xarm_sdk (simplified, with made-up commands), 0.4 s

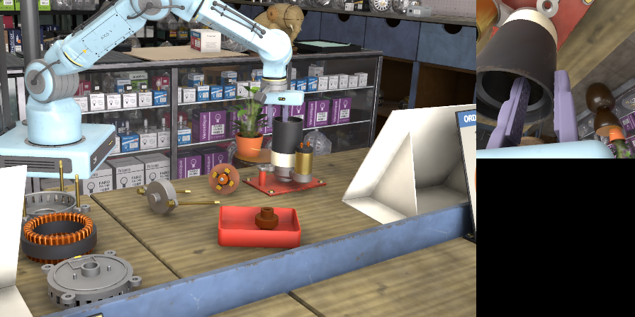R 671 -84 168, 3 2 -100, -98 19 -2, 26. Base. Camera 615 -1600 527, -2 96 -29, 100 3 3
arm.set_servo_cartesian([671.2, -84.3, 167.5, -178.8, 1.6, -100.9])
arm.set_gripper_position(308)
base.move(0.0, 0.0, 0.0)

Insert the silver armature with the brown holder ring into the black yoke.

arm.set_servo_cartesian([668.1, -84.3, 198.3, -178.8, 1.6, -100.9])
base.move(-0.1, 0.0, 0.0)
